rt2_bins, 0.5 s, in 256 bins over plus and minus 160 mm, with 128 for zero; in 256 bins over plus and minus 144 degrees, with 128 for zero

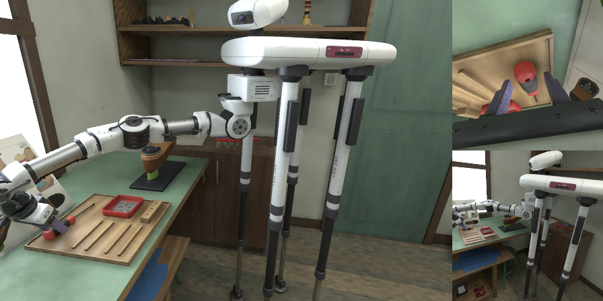R 851 125 37, -26 -44 -86, 86 -50 0, 56. Base. Camera 567 874 521, -30 -89 -35, -95 31 2

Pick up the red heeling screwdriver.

0 129 128 122 128 128 128 218 128 128 128
